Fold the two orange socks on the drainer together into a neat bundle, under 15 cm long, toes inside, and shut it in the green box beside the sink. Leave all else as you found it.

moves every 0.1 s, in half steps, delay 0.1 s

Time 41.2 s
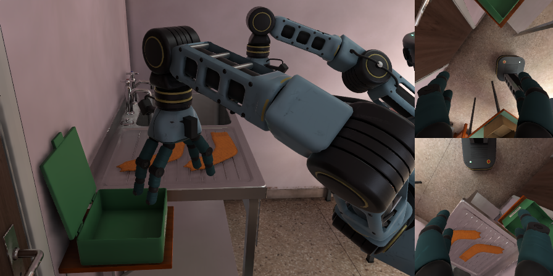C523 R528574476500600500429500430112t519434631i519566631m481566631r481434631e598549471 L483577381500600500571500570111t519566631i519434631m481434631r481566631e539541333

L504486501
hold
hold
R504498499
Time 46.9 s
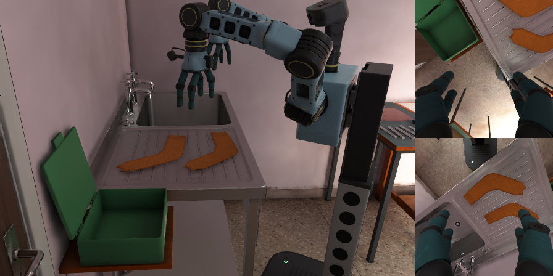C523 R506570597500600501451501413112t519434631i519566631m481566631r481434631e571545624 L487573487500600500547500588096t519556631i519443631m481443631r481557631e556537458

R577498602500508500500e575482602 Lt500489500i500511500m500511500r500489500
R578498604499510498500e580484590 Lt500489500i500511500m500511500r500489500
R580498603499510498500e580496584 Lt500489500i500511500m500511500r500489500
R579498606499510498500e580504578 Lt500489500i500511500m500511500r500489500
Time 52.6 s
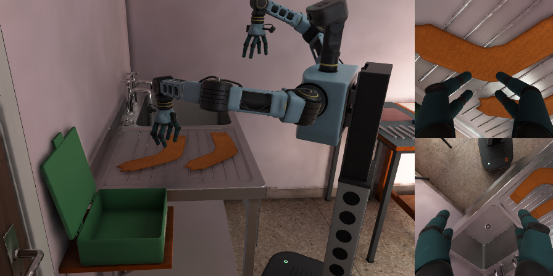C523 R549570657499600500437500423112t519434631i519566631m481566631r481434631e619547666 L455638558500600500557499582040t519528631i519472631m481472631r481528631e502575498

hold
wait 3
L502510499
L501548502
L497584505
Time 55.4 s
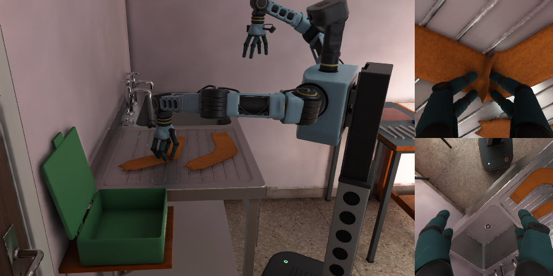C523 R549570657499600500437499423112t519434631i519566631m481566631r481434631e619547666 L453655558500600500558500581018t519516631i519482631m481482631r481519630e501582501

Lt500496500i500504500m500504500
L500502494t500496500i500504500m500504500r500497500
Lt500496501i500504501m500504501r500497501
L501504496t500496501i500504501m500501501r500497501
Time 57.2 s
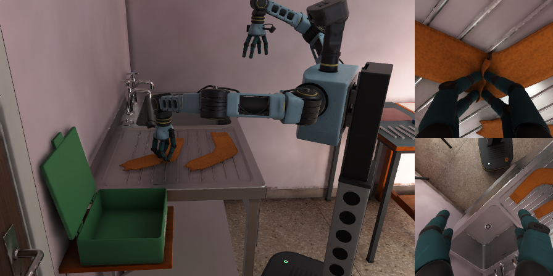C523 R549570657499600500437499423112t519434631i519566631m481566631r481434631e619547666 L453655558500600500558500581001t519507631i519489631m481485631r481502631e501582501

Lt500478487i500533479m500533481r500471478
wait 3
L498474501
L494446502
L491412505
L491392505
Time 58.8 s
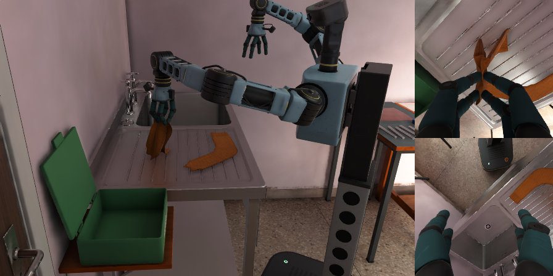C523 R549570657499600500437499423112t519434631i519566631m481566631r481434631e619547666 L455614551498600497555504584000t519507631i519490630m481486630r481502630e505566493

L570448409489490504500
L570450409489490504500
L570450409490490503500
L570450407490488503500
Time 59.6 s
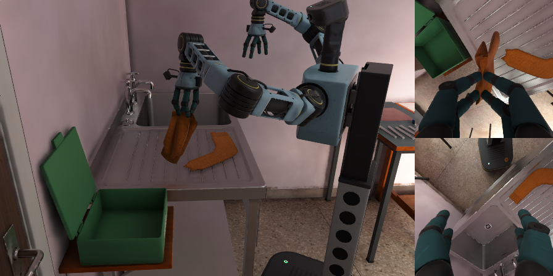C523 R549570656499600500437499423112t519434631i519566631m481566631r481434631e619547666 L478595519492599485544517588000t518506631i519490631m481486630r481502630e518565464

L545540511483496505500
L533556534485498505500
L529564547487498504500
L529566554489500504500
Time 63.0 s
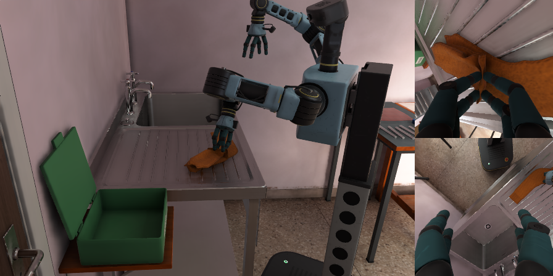C523 R549570657499600500437499423112t519434631i519566631m481566631r481434631e619547666 L508650565479585453536552577000t518506630i519490631m481486630r481502630e505572523

L474448449507512496500
L469442440509514495500
L466438437509514495500
L466438437509514495500
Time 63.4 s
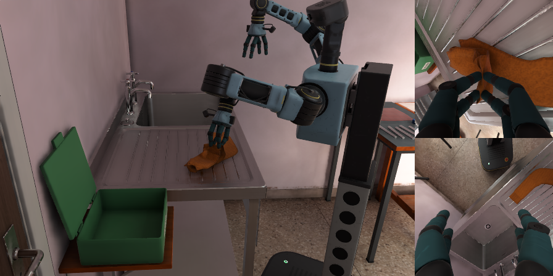C523 R549570657499600500437499423112t519434631i519566631m481566631r481434631e619547666 L503641557477588459543547577000t518506630i519490631m481486630r481502630e504567511

L465438440508512493500
L465436440506510494500
L462432436506508494500
L459426435507506496500
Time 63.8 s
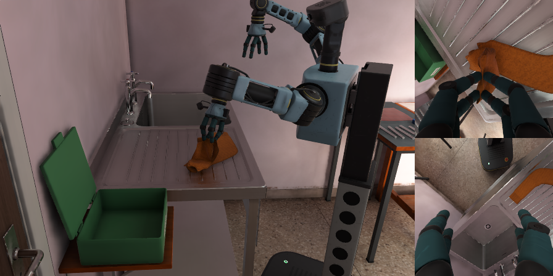C523 R549570657499600500437499423112t519434631i519566631m481566631r481434631e619547666 L497630547478591466550541576000t519506630i519490631m481486630r481502630e506563493

L458424431507502496500t500478487
L455422430507500496500
L455420430506500494500e533500431
L456420432508500493500e532500442
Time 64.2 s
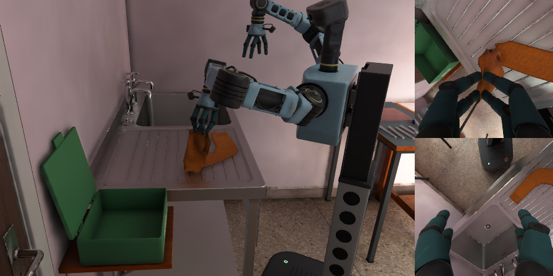C523 R549570657499600500437499423112t519434631i519566631m481566631r481434631e619547666 L489617535480594471553535577000t519506630i519490631m481486630r481502630e511563477

L457420434508500493500e530500453
L460422437508500493500
L463422442510500493500
L467426447510500493500
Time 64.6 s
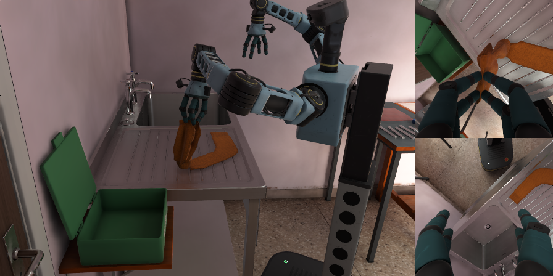C523 R549570657499600500437499423112t519434631i519566631m481566631r481434631e619547666 L481603524484596477555528579000t519506630i519490631m481487630r481502630e517564467

L472436458508498493500
L480452469507498496500
L490472482
L498488492
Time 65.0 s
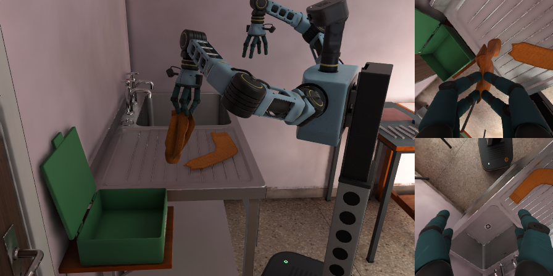C523 R549570656499600500437500423112t519434631i519566631m481566631r481434631e619547666 L477593517488598483555520581000t519506631i519490631m481487630r481502630e519564464

hold
hold
hold
hold
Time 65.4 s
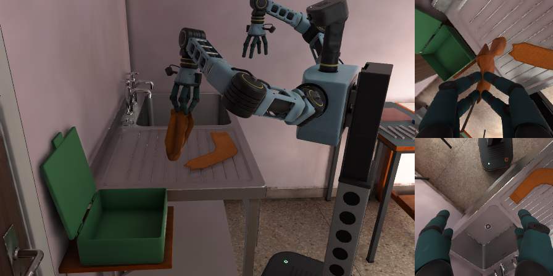C523 R549570657499600500437500423112t519434631i519566631m481566631r481434631e619547666 L476592516488598483555521581000t519506631i519490631m481487630r481502630e519564463

hold
L503498501
hold
L504498501
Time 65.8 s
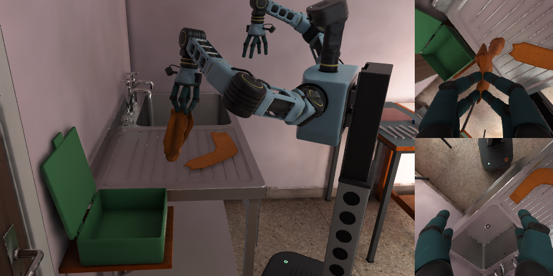C523 R549570656499600500437500423112t519434631i519566631m481566631r481434631e619547666 L476592517488598483555521581000t519506631i519490631m481487630r481502630e519564464

hold
hold
hold
hold
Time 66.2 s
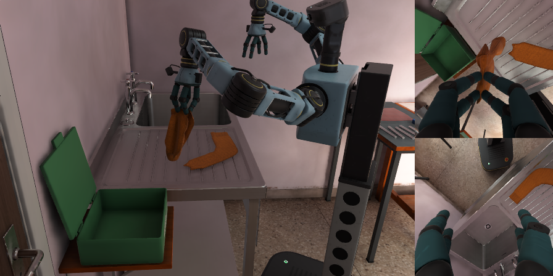C523 R549570656499600500437500423112t519434631i519566631m481566631r481434631e619547666 L476592517488598483555521581000t519506631i519490631m481487630r481502630e519564464

hold
hold
hold
hold
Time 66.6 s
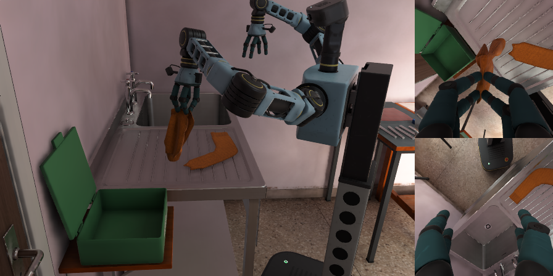C523 R549570657499600500437500423112t519434631i519566631m481566631r481434631e619547666 L476592517488598483555521581000t519506631i519490631m481487630r481502630e519564464

hold
hold
L510520514496500501500
L521542527493502504500
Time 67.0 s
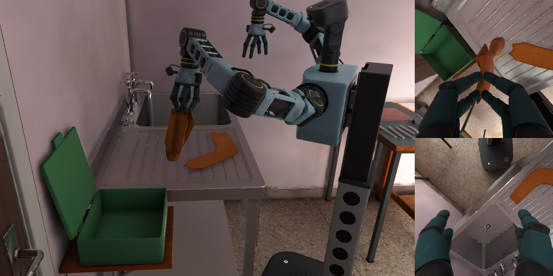C523 R549570656499600500437500423112t519434631i519566631m481566631r481434631e619547666 L477592517488598483555521581000t519506631i519490631m481487630r481502630e519564464

L529558539491502505500
L532562542492500507500
L535564546492500507500e484496524
L538564549492500507500e482492531
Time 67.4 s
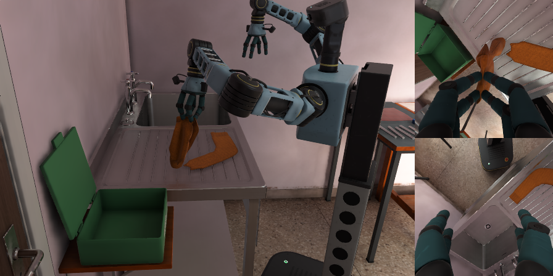C523 R549570657499600500437500423112t519434631i519566631m481566631r481434631e619547666 L481602523485596477554527579000t519506631i519490631m481487630r481502630e517564466

L541566552491500505500e478490538
L542566556493500504500e475492548
L544568560493500504500e471492555
L544568562495500506500
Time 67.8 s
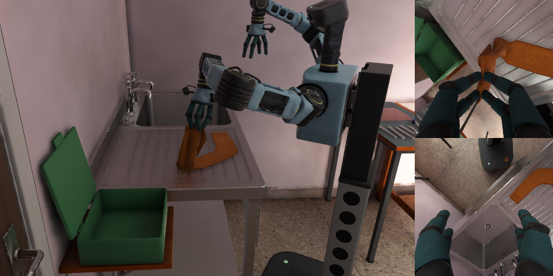C523 R549570657499600500437500423112t519434631i519566631m481566631r481434631e619547666 L487614533481594472553534577000t519506631i519490631m481487630r481502630e514563472

L545570559495500506500
L545568559494502506500
L543566558493502504500
L540562557493500504500
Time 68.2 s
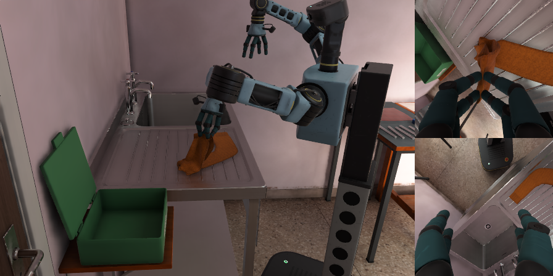C523 R549570657499600500437500423112t519434631i519566631m481566631r481434631e619546666 L495626543478592467552540575000t519506631i519490631m481487630r481502630e508562484

L539558553493500504500
L539556551495500506500
L538556549495500506500e492516588
L538556549494500506500e496516589
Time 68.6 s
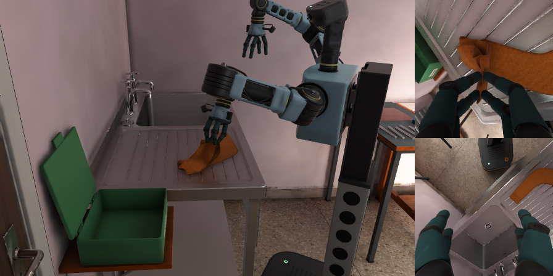C523 R549570657499600500437500423112t519434631i519566631m481566631r481434631e619546666 L502637553475589463551545574000t519506630i519490631m481487630r481502630e505564500

L538556549494500506500
L536554550494502506500
L531548541495502504500
L524536530497500503500
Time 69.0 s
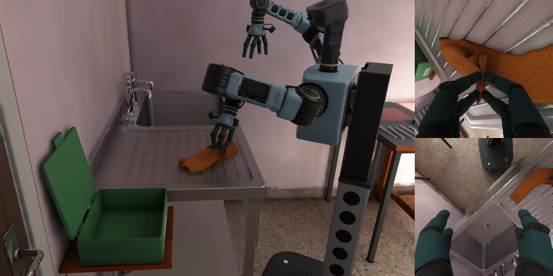C523 R549570657499600500437500423112t519434631i519566631m481566631r481434631e619547666 L508647562472586458549551571000t519506630i519490631m481487630r481502630e504568516

L515520516499500503500
L508508506
hold
L501500497
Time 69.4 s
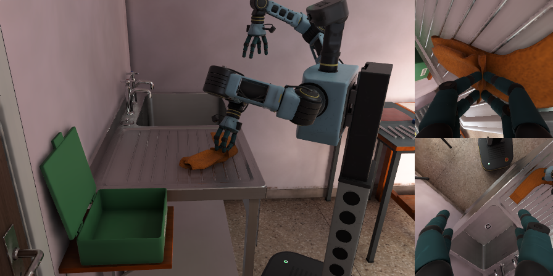C523 R549570657499600500437499423112t519434631i519566631m481566631r481434631e619547666 L510650565471585457548552570000t519506630i519490631m481487630r481502630e505571523

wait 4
L499500496
hold
hold
hold
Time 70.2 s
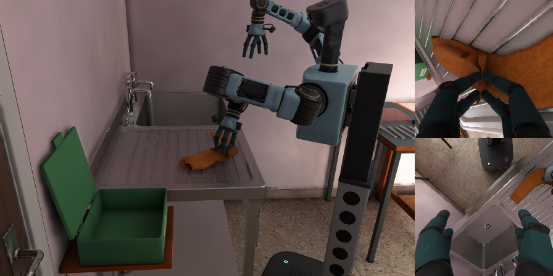C523 R549570657499600500437499423112t519434631i519566631m481566631r481434631e619547666 L510651565471585457549552570000t519506630i519490631m481487630r481502630e505571523

L501498497t500479487i500532479m500531481
L501496497t500488492i500522487m500522488r500483487
L502496499t500507499i500501497m500502498r500507498
L504492501t500520501i500484500m500487501r500524501
L509476510t500522501i500480501m500484501r500527501
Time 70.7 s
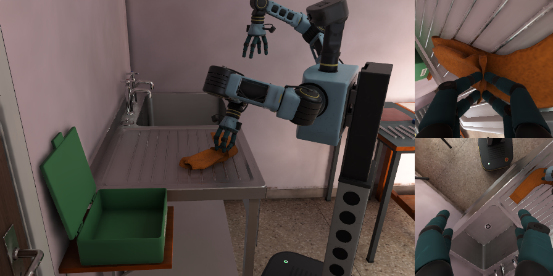C523 R549570657499600500437499423112t519434631i519566631m481566631r481434631e619547666 L510650565471585457549552570002t519509629i519491629m481487629r481505629e505571523

L514460519500498500500t500518502m500483502r500524502
L517448535504494499500t500507501i500490501m500491501r500511501
L517448547508488498500t500501500i500497500m500497500r500503500
L509460558516480497500
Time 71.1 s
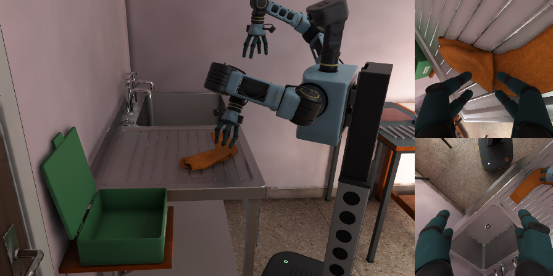C523 R549570657499600500437500423112t519434631i519566631m481566631r481434631e619547666 L512643570472586458547551572040t519529631i519472631m481471631r481529631e506569524

L504474566522472495500
L498486570525468494500
L495492571527464494500
L494494569527464494500
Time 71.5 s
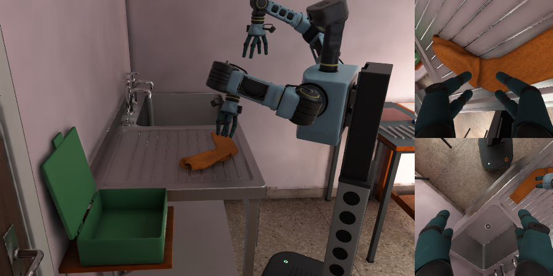C523 R549570657499600500437500423112t519434631i519566631m481566631r481434631e619547666 L513639582481592464535540584039t519528631i519472631m481472631r481528631e508568529

L494494569528464496500
L494494569528464496500
L495496571528464496500
L495498571530464495500
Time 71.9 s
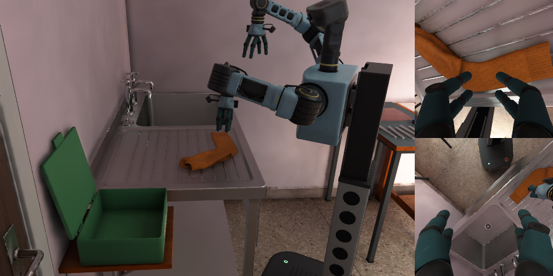C523 R549570657499600500437500423112t519434631i519566631m481566631r481434631e619547666 L512638595491597476516525595039t519528631i519472631m481472631r481528631e509571532

L493502573530464495500
L492512576528466496500
L490522576525468494500
L491528566522474495500
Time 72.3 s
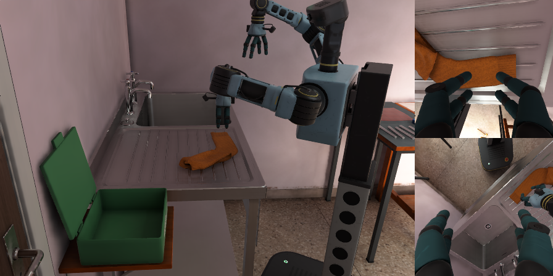C523 R549570657499600500437500423112t519434631i519566631m481566631r481434631e619547666 L511639609498600491496509599039t519528631i519472631m481472631r481528631e510574537

L493528550516480497500
L496518528511488501500
hold
L500502500
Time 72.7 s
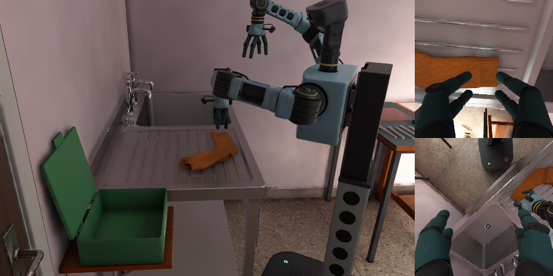C523 R549570657499600500437499423112t519434631i519566631m481566631r481434631e619547666 L510643618500600499484501599039t519528631i519472631m481472631r481528631e513578542

hold
hold
hold
L499510496t500498500i500503500m500504500r500497500
L499528496t500490498i500515497m500515497r500485497
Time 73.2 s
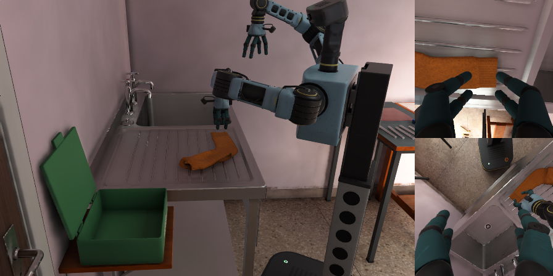C523 R549570657499600500437499423112t519434631i519566631m481566631r481434631e619547666 L510644618500600500484500599039t519528631i519472631m481472631r481528631e512578542

L498542494t500497499i500505499m500505499r500495499
L498546494t500488497i500517495m500517495r500483495
L499540496502498499500t500502501i500496501m500496501r500504501
L501530496i500495502
